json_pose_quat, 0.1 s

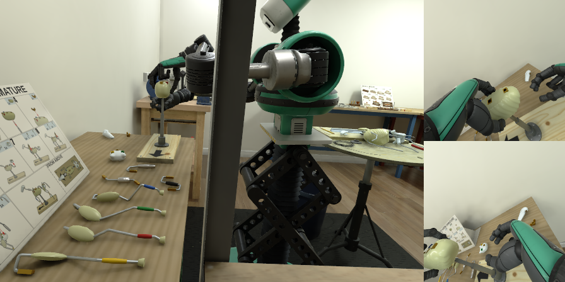R 496 -176 1023, 6 98 -20, 98 -10 -16, 30, tips 15 25 124, 24 69 126, 6 69 125, -10 41 66, -21 39 59. L 470 -67 1103, 24 2 -97, -97 -2 -24, 51, tips 15 -13 124, 24 -79 125, 6 -79 125, -10 -42 56, -22 -41 51. Base. Camera 318 995 1190, -5 -96 -26, -100 3 7
{"right": {"position": [0.496, -0.176, 1.023], "rotation": [0.468, -0.608, -0.482, -0.424], "gripper": 0.030, "thumb": [0.015, 0.025, 0.124], "index": [0.024, 0.069, 0.126], "middle": [0.006, 0.069, 0.125], "ring": [-0.010, 0.041, 0.066], "little": [-0.021, 0.039, 0.059]}, "left": {"position": [0.470, -0.067, 1.103], "rotation": [0.091, -0.710, 0.694, -0.078], "gripper": 0.051, "thumb": [0.015, -0.013, 0.124], "index": [0.024, -0.079, 0.125], "middle": [0.006, -0.079, 0.125], "ring": [-0.010, -0.042, 0.056], "little": [-0.022, -0.041, 0.051]}, "base": [0.000, 0.000, 0.000]}

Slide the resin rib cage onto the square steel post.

{"right": {"thumb": [0.015, 0.025, 0.125], "little": [-0.022, 0.039, 0.059]}, "left": {"position": [0.470, -0.067, 1.097], "rotation": [0.092, -0.710, 0.694, -0.078], "gripper": 0.036, "thumb": [0.016, -0.027, 0.123], "index": [0.023, -0.073, 0.124], "middle": [0.007, -0.072, 0.124], "ring": [-0.011, -0.042, 0.056], "little": [-0.021, -0.041, 0.051]}}
